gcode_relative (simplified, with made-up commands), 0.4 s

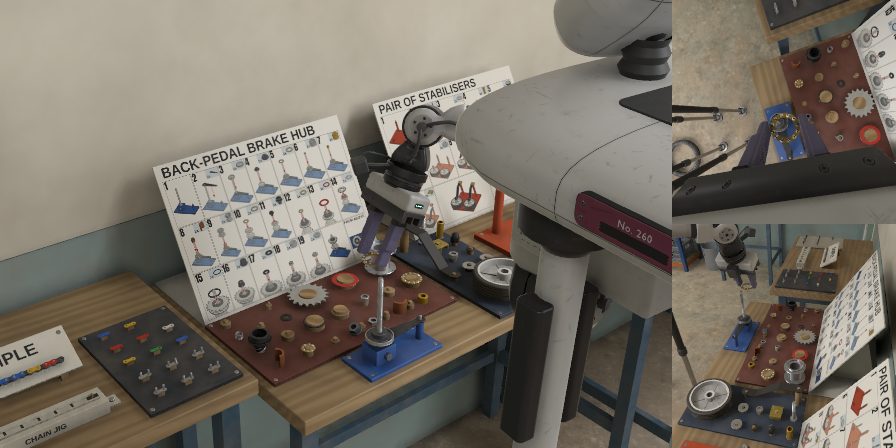R 633 7 192, 0 42 -91, 100 0 0, 40. Camera -443 791 948, 74 -49 -47, -55 -84 1

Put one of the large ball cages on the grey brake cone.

G91 G1 X-19.2 Y2.7 Z-47.5 A0.0 B0.0 C0.0 S34.1
